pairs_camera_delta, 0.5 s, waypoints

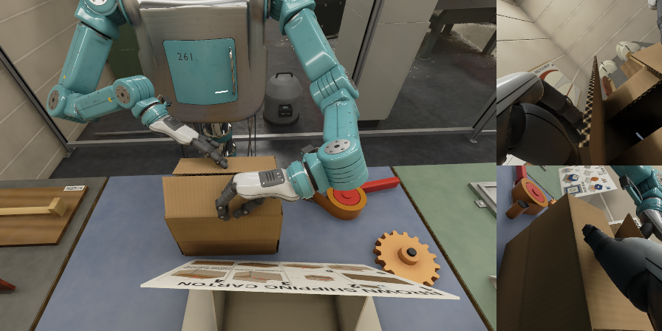R -141 0 633, 14 85 51, 87 14 -48, 31, tips 55 104 74, 25 142 99, 5 158 96. L -31 91 478, -47 67 57, 87 25 42, 8, tips 16 -35 124, 21 -58 125, 4 -58 125. Base. Camera 616, -2 -70 -71

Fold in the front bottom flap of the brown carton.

R: position x=-2 y=+8 z=+9 rotation rx=+1.0 ry=+0.0 rz=+2.1 grip=-5 thumb thumb_x=+0 thumb_y=+0 thumb_z=-1 index index_x=+2 index_y=+2 index_z=-3 middle middle_x=-4 middle_y=-9 middle_z=+11 | L: position x=+13 y=-60 z=+23 rotation rx=+0.1 ry=-0.1 rz=+0.0 grip=-1 thumb thumb_x=-1 thumb_y=+0 thumb_z=+0 index index_x=-1 index_y=-1 index_z=+0 middle middle_x=+0 middle_y=+0 middle_z=+0 | base forward=+0 left=+0 turn_left=+0.0
